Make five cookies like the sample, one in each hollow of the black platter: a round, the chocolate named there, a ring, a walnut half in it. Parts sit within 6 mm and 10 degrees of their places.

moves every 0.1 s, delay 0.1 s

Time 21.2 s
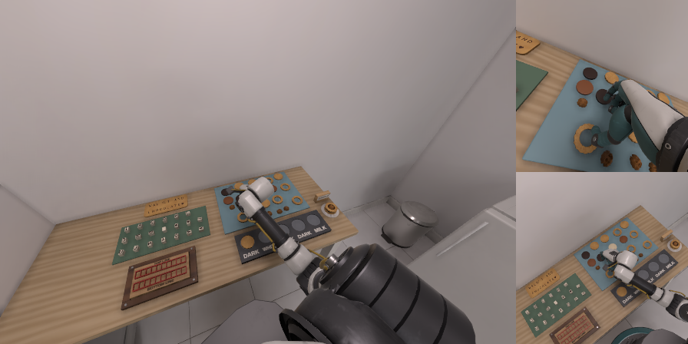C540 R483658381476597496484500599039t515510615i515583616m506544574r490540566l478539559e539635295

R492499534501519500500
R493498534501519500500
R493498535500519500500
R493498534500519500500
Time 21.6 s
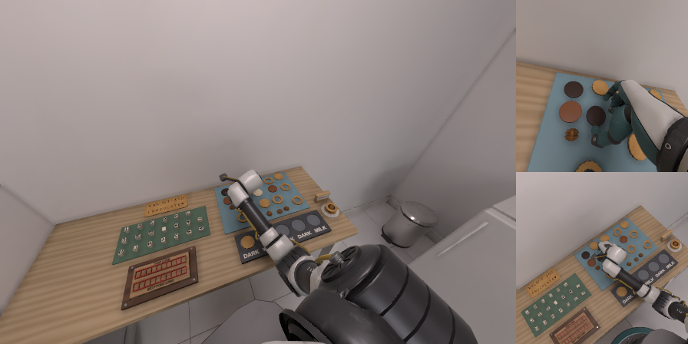C540 R480658396476597503511500599039t515510615i515583616m506544574r490541566l479539560e525631303

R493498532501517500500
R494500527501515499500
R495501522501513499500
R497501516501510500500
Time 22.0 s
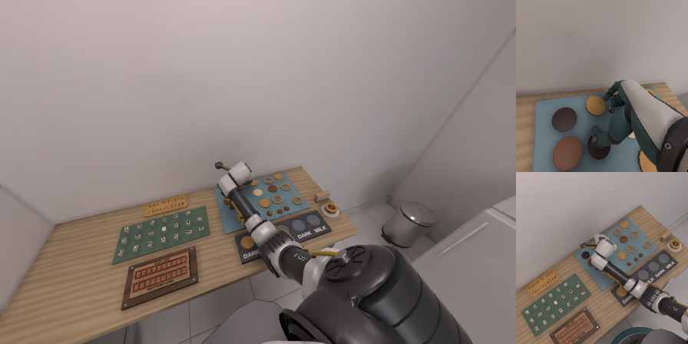C540 R478659409477597508534500594039t515510615i515583616m506544574r490541566l479539560e514624310

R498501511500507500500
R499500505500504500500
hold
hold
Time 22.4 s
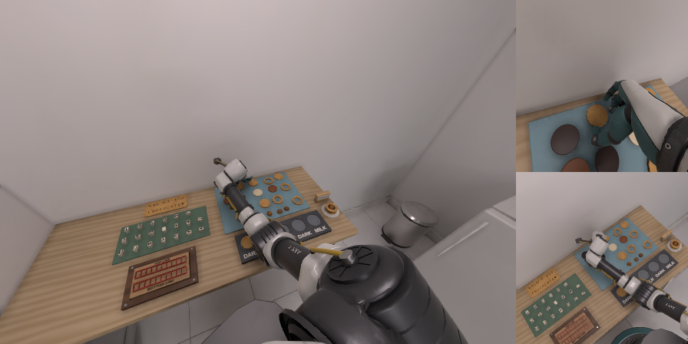C540 R477660414478597510542500591039t515510615i515583616m506544574r490541566l479539560e511621313

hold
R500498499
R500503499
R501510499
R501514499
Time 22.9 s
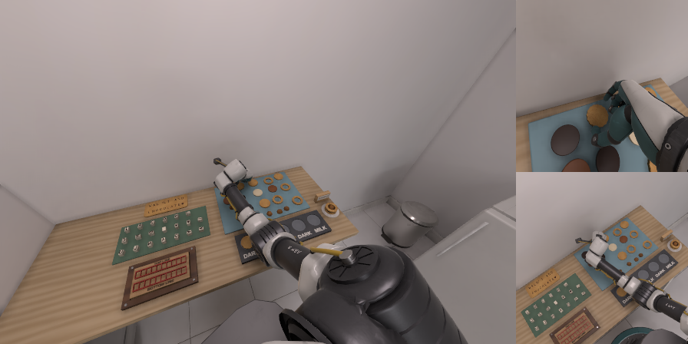C540 R477660414478597510542500591039t515510615i515583616m506544574r490541566l479539560e511621313

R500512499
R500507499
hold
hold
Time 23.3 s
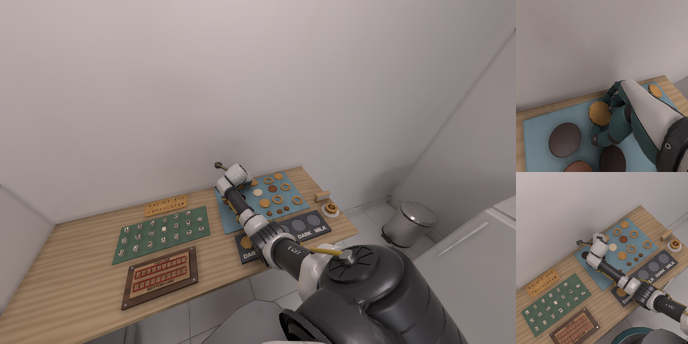C540 R477666414478597510542500591039t515510615i515583616m506544574r490541566l479539560e511622312

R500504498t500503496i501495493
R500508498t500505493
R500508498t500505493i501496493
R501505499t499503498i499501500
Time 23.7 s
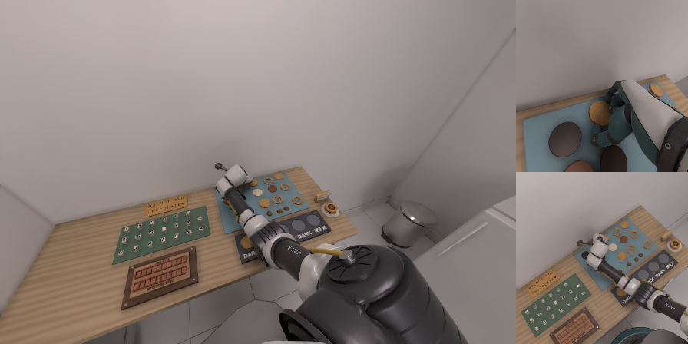C540 R477667414478597510542500591033t516513609i516579610m506544574r490541566l479539560e511622313

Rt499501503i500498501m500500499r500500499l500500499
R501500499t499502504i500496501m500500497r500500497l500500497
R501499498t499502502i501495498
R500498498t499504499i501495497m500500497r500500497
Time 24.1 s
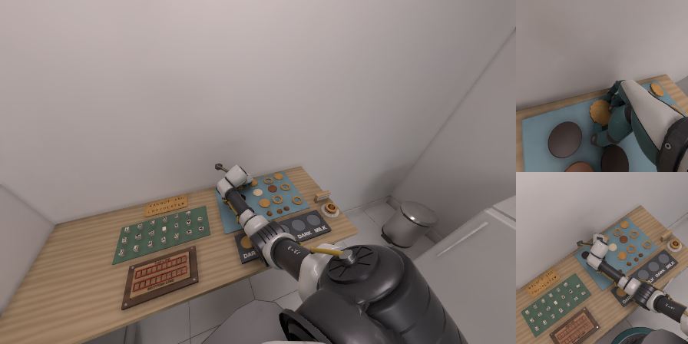C540 R477667414478597510542500591032t516514610i515579610m506544572r490541565l479539558e511621313

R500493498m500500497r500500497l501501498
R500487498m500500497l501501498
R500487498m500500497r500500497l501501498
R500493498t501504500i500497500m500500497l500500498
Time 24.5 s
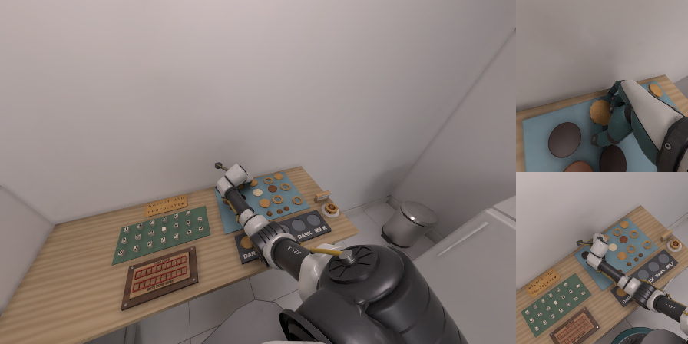C540 R477665414478597510542500591032t515514609i516578608m506544568r490540562l479540555e512622312

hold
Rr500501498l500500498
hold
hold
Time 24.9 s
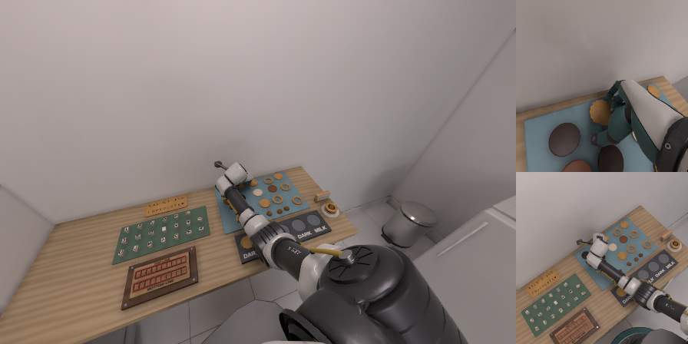C540 R477664414478597510542500591032t516514610i516578608m506544566r490541559l479540553e511622312

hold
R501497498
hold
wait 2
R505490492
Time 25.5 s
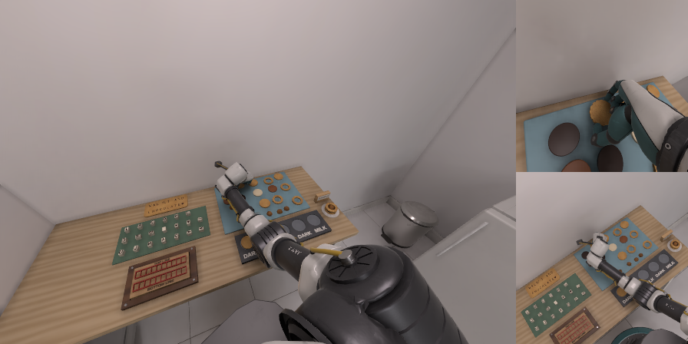C540 R478664414478597510542500591032t516514610i516578608m506544566r490541559l479540553e512622312

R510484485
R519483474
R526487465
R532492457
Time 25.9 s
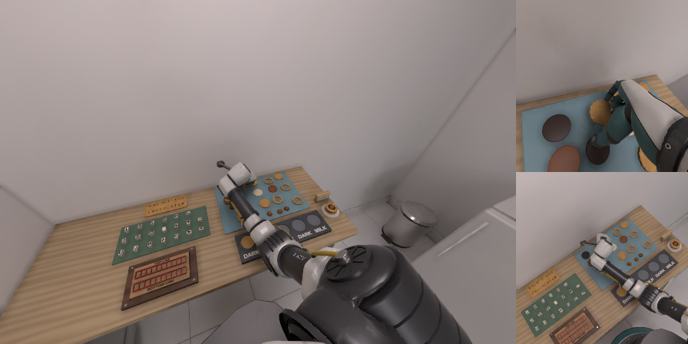C540 R483659406478597510542500591032t516514610i516578608m506544566r490541559l479540553e517626308

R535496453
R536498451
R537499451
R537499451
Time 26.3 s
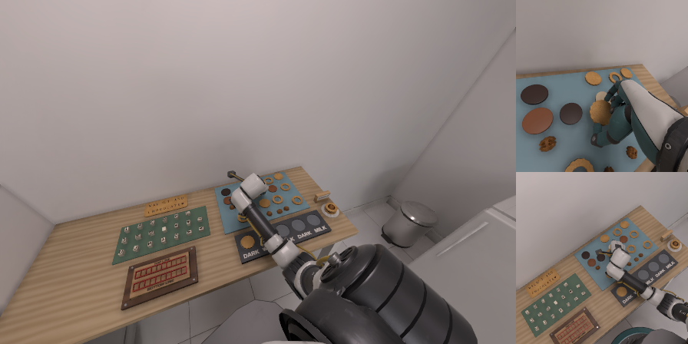C540 R499658386478597511542499591032t516514610i516578608m506544566r490541559l479540553e540636293

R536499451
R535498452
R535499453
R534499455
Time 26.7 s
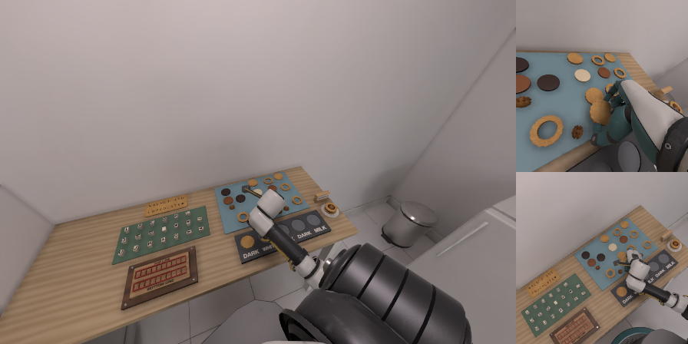C540 R512658369478597511542499591032t516514610i516578608m506544566r490541559l479540553e558636283

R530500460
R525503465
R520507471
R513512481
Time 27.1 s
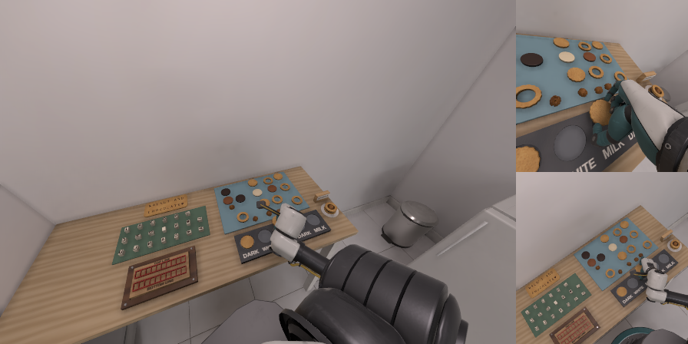C540 R524659354478597511542500591032t516514610i516578608m506544566r490541559l479540553e582625274

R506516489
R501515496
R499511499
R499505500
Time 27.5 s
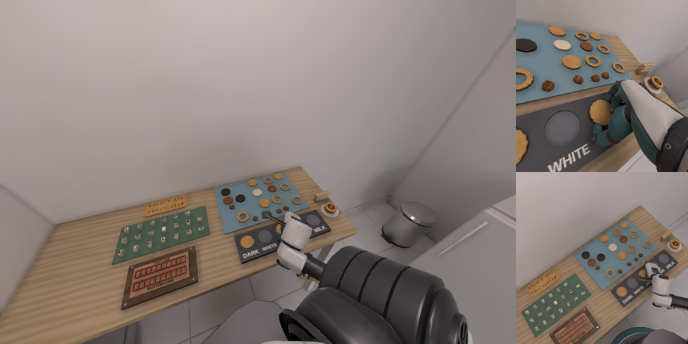C540 R527665350478597510542500591032t516514610i516578608m506544566r490541559l479540553e587622268

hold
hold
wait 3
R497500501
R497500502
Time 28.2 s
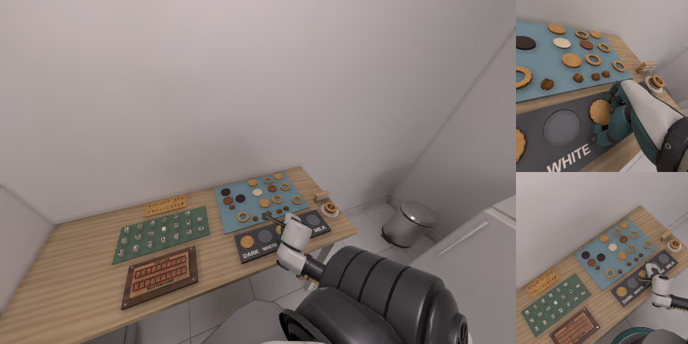C540 R527666349478597510542500591032t516514610i516578608m506544566r490541559l479540553e586623266

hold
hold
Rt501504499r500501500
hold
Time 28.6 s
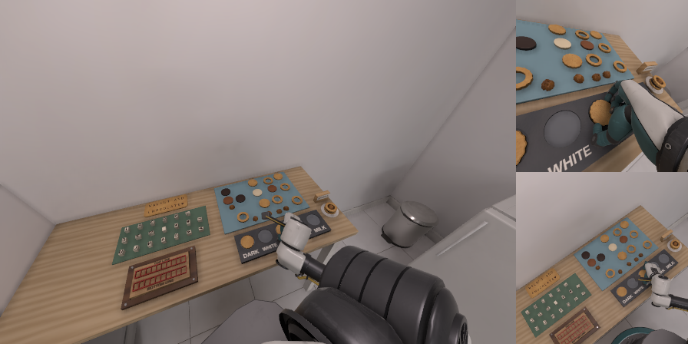C540 R527666350478597510542500591032t516514610i516578608m506544566r490541559l479540553e586623267

R498498500t501502500i500498500
R498495500t499500500i500499500r500499500
R498489500t499498503i500502503r500499500
R499482500t499497506i500503505
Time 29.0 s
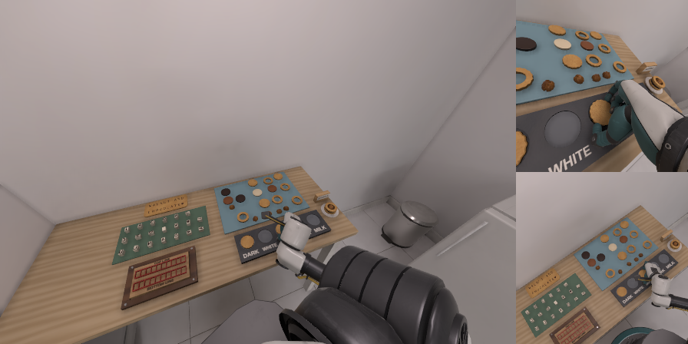C540 R527664350478597510542500591034t516513610i516579609m506544566r490541559l479540553e587622268

R494480503t499498505i500503505
R483485511t500499502i499503504m500500502r500500502l500500502
R470492519t500499500m500500505r500499504l500499504
R459496525t500499500m500500506r500499504l500499503
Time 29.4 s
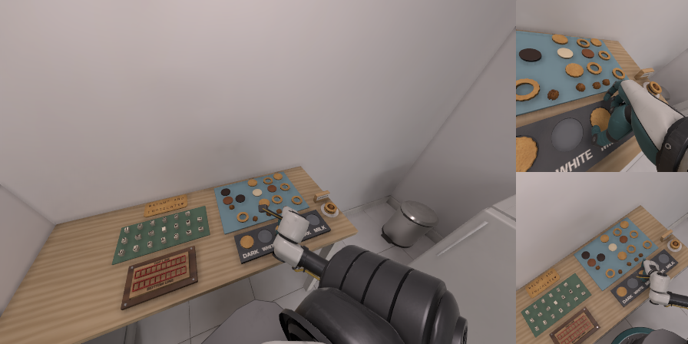C540 R521658354478597510542500591038t515511615i515584615m506544568r490541560l478540554e578628271

R453498528i500500501m500500505r500499504
R452498530m500500503l500500502
R453499530m500500502r500500502
R453499530r500500502
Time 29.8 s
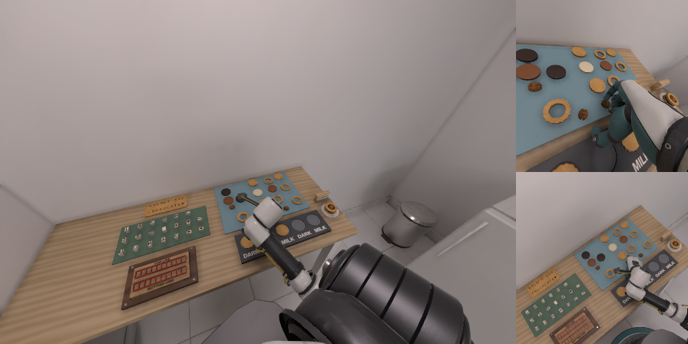C540 R503658366478597510542500591039t515510615i515584616m506543573r490540564l478539557e546640276

R453499530m500500501l501500502
R453498530
R453498530501500500500
R454498529
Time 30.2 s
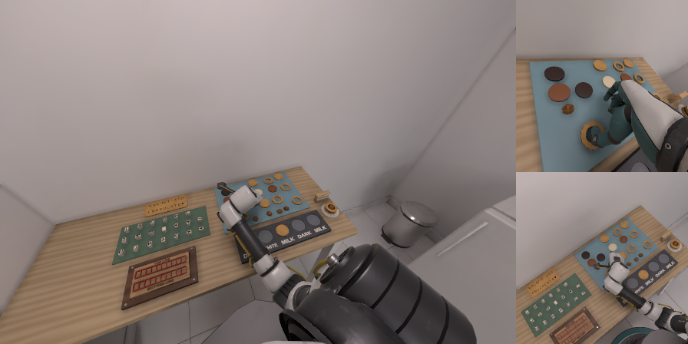C540 R484658378478597510542500591039t515510615i515584616m506543574r490540566l479539559e522638285

R459499526
R465500522
R472501517
R479502512
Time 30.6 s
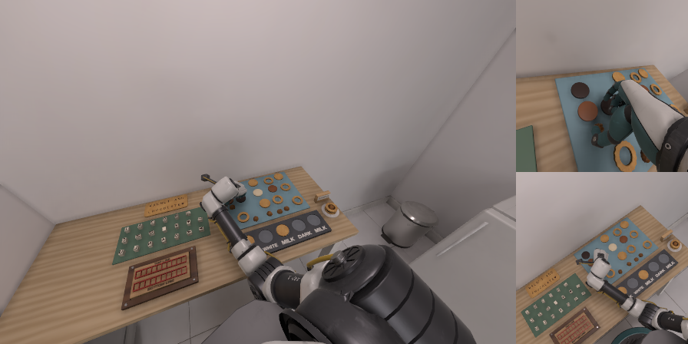C540 R470659387478597510542500591039t515510615i515584616m506543574r490540566l479539559e511633291

R486502507
hold
hold
hold
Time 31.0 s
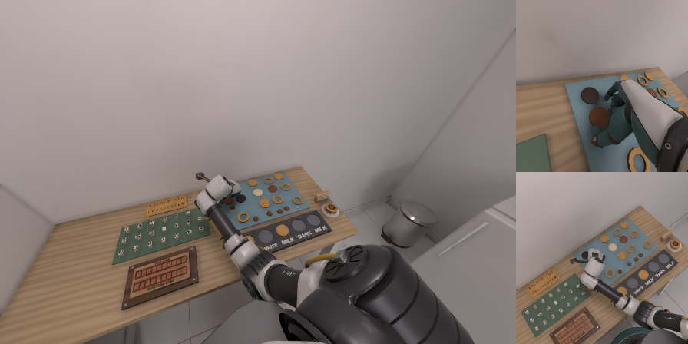C540 R465660390478597510542500591039t515510615i515584616m506543574r490540566l479539559e506630294

hold
hold
R501498499
R502497498
hold
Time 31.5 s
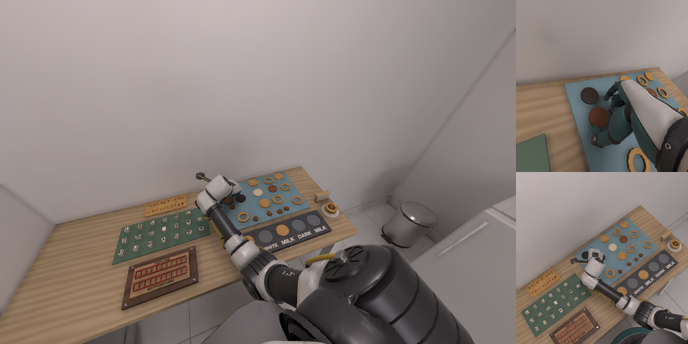C540 R465660390478597510542500591039t515510615i515584616m506543574r490540566l479539559e506630294

hold
hold
R499507499t500503494i500497494
R499515499t500503500i500497500
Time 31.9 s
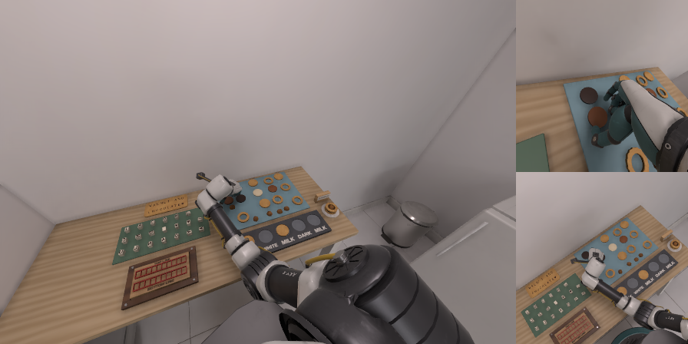C540 R466660390478597510542500591037t515511614i515583615m506543574r490540566l479539559e506631294

R499516498t500501498i500498496
R500510498t500501500i500499500
R500504499500500500500t500504498i501496498m500500498r500501498l500500498
R500500499t500501499i501500500m500501500r500501500l500500501
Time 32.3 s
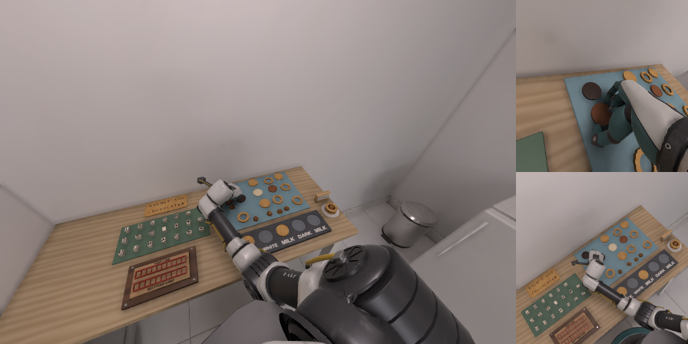C540 R466666390478597510542500591033t515513612i515580612m506543574r490540566l479539559e507631294

Rt500503499i500497499m500500498r500500498l500500499
Rt500499500i500502500m500500501r500500501l500500501
Rt500502500i500498499m500500499r500500499l500500499
R500499499t501502496i501498496m500500502r500500501l500500501
R500502499t501503495m500500501
R500503499
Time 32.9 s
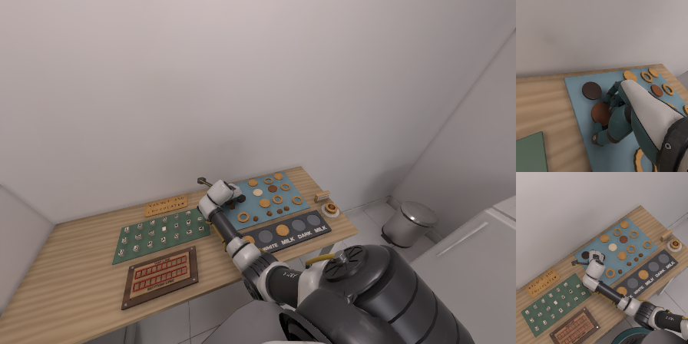C540 R465666390478597510542500591028t515517609i516576609m506544574r490540565l479539559e507631294

R500502498t501502498i501496499
Rt501505500i501495500
Rt500501500i500499500
R500498499t500503499i500497499m500500499r500500499l500500499
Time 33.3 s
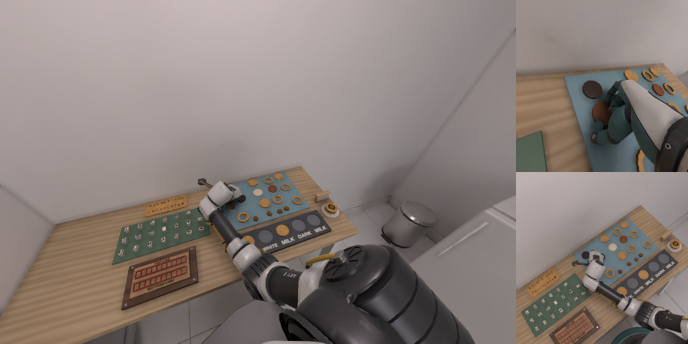C540 R465667390478597510542500591027t517518607i517575608m506544574r490540566l479539559e507631294

R499497499t500504499i500496498m500500497r500500497l501500497
R500492499
R500486499t500504499i501495498m500500497r500500497
R500485499m500500497r500500497l500500498
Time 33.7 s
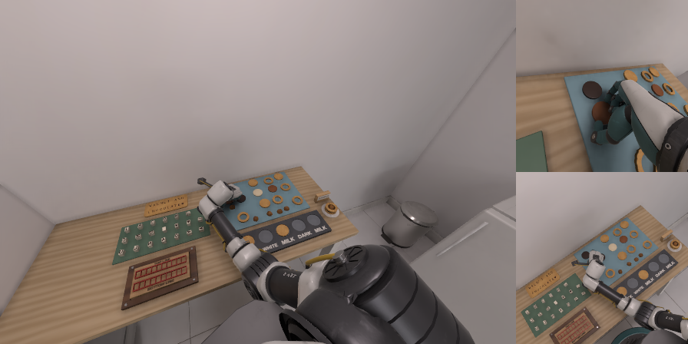C540 R465665390478597510542500591026t517518607i516576608m506544571r490540563l479539557e507631294

Rm500500497l500500498
Rm500500497r500500497l500500498
Rm500500497l500501498
hold
R501497498m500500497r499501498l500501498
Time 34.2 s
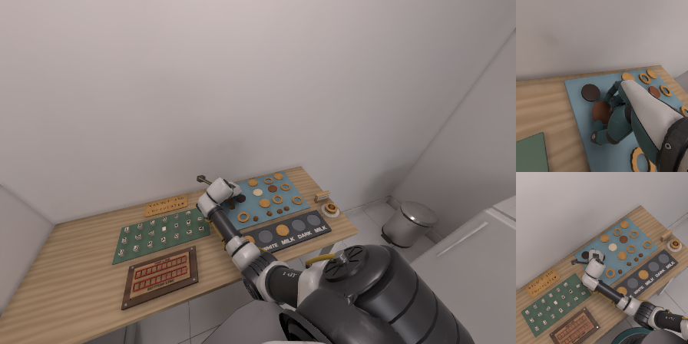C540 R465663390478597510542500591027t517518607i517576608m506544566r491540559l479540554e506631294

R506492494
R513487490
R523485484t499504499i500495499m500501500r500502499
R531487478
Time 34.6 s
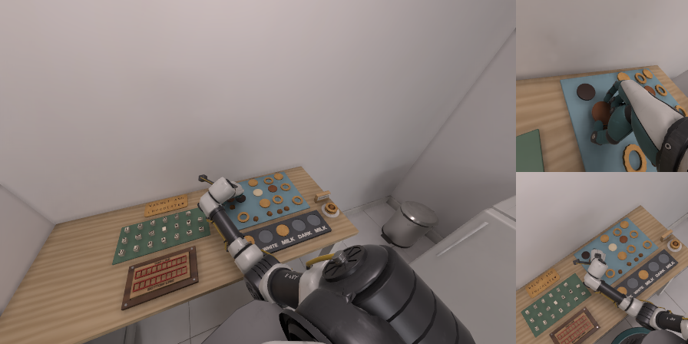C540 R471660387478597510542500591027t517518607i517576608m506544564r490541558l478541552e510633291

R539492473
R543496471
R545498469
R546499469
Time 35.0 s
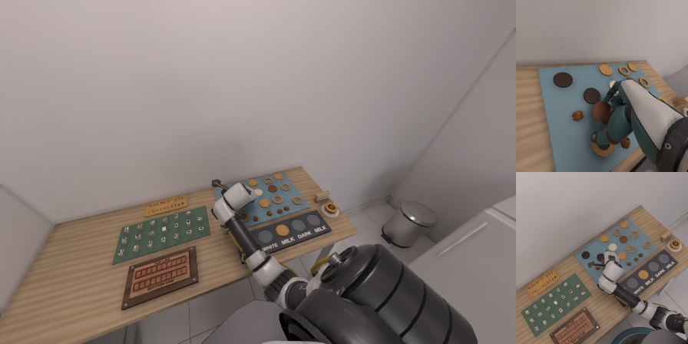C540 R485658377478597510542500591027t516518607i516576608m506545565r490543557l478541552e522638285

R546499469
R545498469
R544498469
R543499471
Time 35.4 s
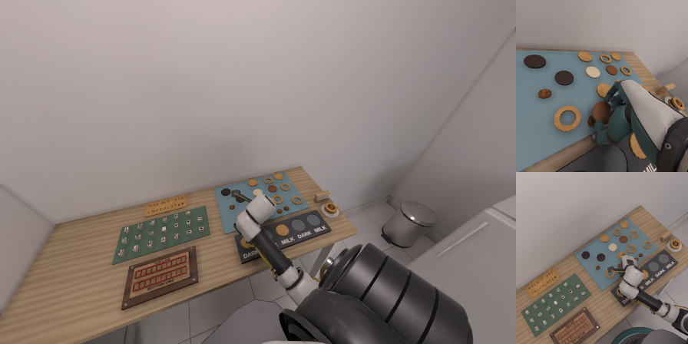C540 R504658365478597510542500591027t516518607i516576608m506545565r490543557l478541552e544640276

R540499473
R535500476
R529502479
R524505483
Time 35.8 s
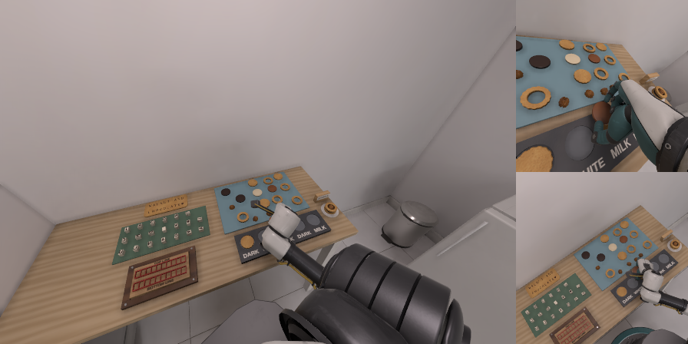C540 R520658355478597510542500591027t516518607i516576608m506545565r490543557l478541552e573631271

R516510488
R509513493
R503512497
R499508499
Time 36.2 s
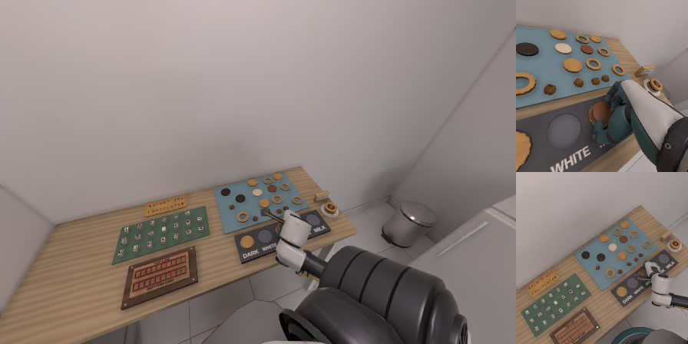C540 R527663350478597510542500591027t516518607i516576608m506545565r490543557l478541552e587622268

R498504500
hold
hold
hold
hold
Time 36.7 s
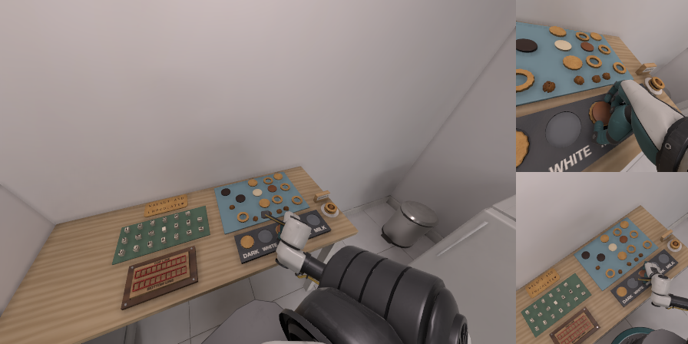C540 R527664350478597510542500591027t516518607i516576608m506545565r490543557l478541552e586623267

R498499500
R497500501
R497500501
R497499501
hold
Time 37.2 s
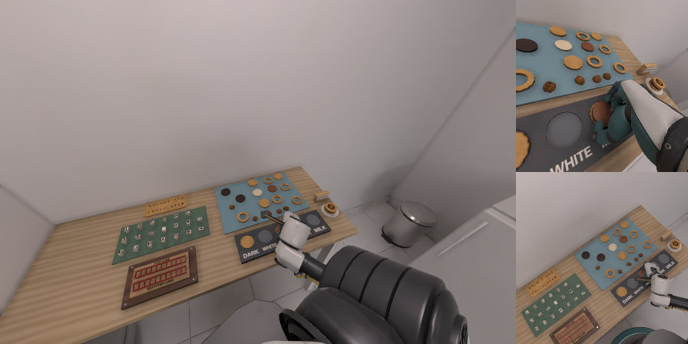C540 R526665350478597510542500591027t516518607i516576608m506545565r490543557l478541552e585624267

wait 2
Rt500502499i500497499
R499497500t500501500i500499500
R499495500t499498500i500502500
R498492500t499495503i499504502
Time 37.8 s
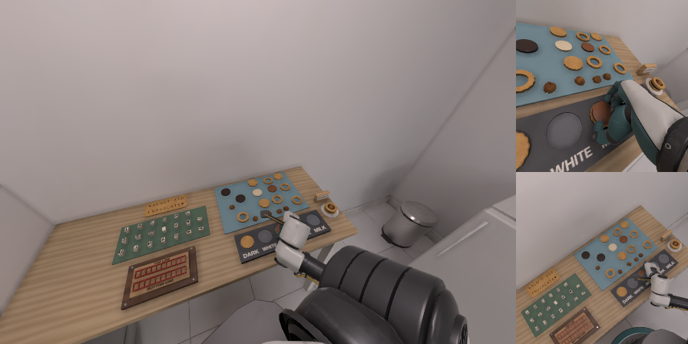C540 R526664350478597510542500591027t516518607i516576608m506545565r490543557l478541552e585623267

R498485500i499505503
R498479502i499503502m500499504r500500503l500500503
R499483514m500499507r500500504l500499503
R500491528m500499507r500500504
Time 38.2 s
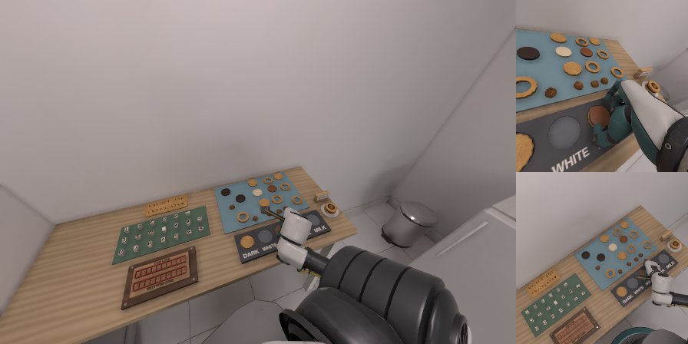C540 R526658352478597510542500591034t515513610i515580611m506544568r490542560l478540554e590618275

R501497542m500500505r500497504l501498503
R501499549m500500503r500498504l501499503
R501499552
R501498553r500500502l500500502
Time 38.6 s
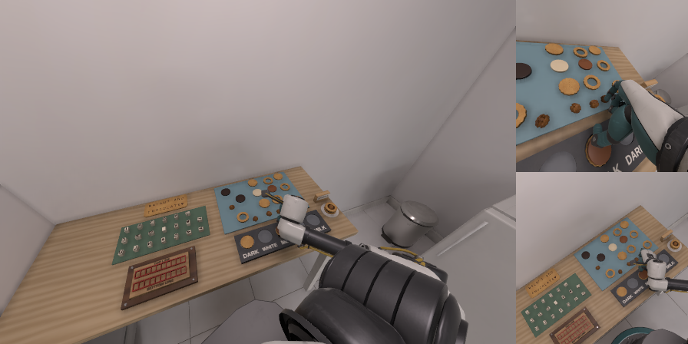C540 R527657368478597510542500591034t515513610i515580610m506544573r490540564l479539557e591614287

R501498554r500500502
R502498555l500500501
R502499555
R502499554
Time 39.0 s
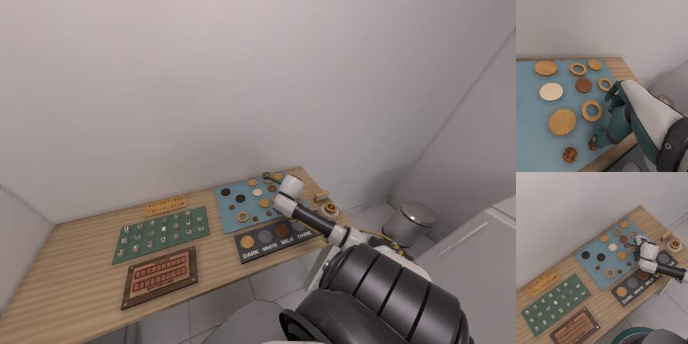C540 R528657393478597510542501591034t515513610i515580610m506544574r490540566l479539559e578618301

R501499554l500500501
R501499553
R501499553
R502499551
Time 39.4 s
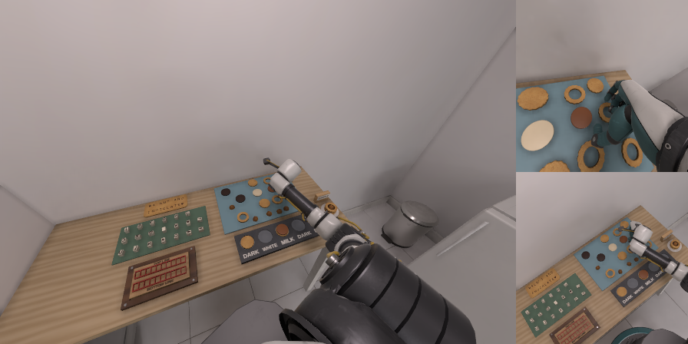C540 R529657416478597509542501591034t515513610i515580610m506544574r490540566l478539560e560619313

R502501543
R501503535
R500505525
R499505516
